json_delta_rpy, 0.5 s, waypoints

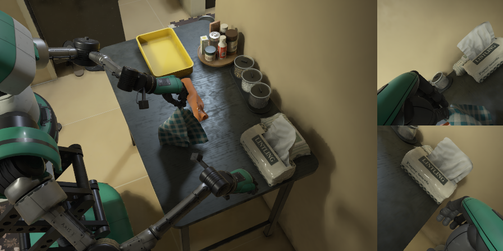R 585 -338 122, 0 -1 -100, 96 26 0, 50, tips 15 15 124, 21 79 125, 4 79 125, -13 80 122, -27 82 109. L 533 -6 212, 31 -2 -95, -95 9 -31, 0, tips 15 -40 125, 21 -53 126, 4 -50 127, -13 -47 122, -28 -49 109. Base. Camera 278 -775 1127, 21 58 -79, 93 -37 -2

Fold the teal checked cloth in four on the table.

{"right": {"position": {"x": -0.1, "y": 0.5, "z": 0.4}, "thumb": {"thumb_x": -0.1, "thumb_y": -0.2, "thumb_z": 0.0}, "index": {"index_x": 0.1, "index_y": -0.2, "index_z": -0.4}, "middle": {"middle_x": -0.1, "middle_y": -0.5, "middle_z": 0.7}, "ring": {"ring_x": 0.0, "ring_y": 0.2, "ring_z": 0.0}, "little": {"little_x": 0.0, "little_y": 0.2, "little_z": 0.0}}, "left": {"position": {"x": -3.7, "y": -81.3, "z": 55.8}, "rotation": {"roll": -1.0, "pitch": -6.8, "yaw": -1.6}, "thumb": {"thumb_x": 1.0, "thumb_y": -18.2, "thumb_z": -6.6}, "index": {"index_x": -0.9, "index_y": 10.9, "index_z": -4.1}, "middle": {"middle_x": 0.9, "middle_y": 7.3, "middle_z": -3.8}, "ring": {"ring_x": 0.0, "ring_y": -0.7, "ring_z": 0.0}, "little": {"little_x": 0.1, "little_y": -0.5, "little_z": 0.0}}, "base": {"forward": 0.0, "left": -0.2, "turn_left": 0.0}}
